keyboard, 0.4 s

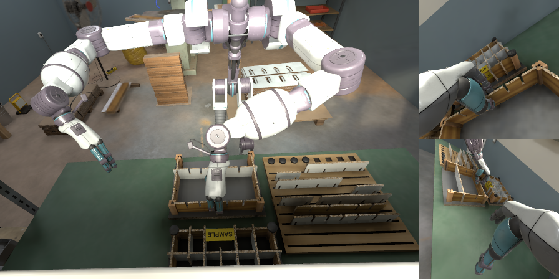R -456 585 512, 0 100 0, 75 0 -66, 119, tips 21 -14 152, 30 130 154, 6 130 155. L -21 690 360, -1 100 -5, 0 5 100, 15, tips 21 -40 154, 30 -75 154, 5 -75 155. Base. Camera 772, -4 71 70, 100 6 0

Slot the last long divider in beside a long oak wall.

L> d11 r45 s1
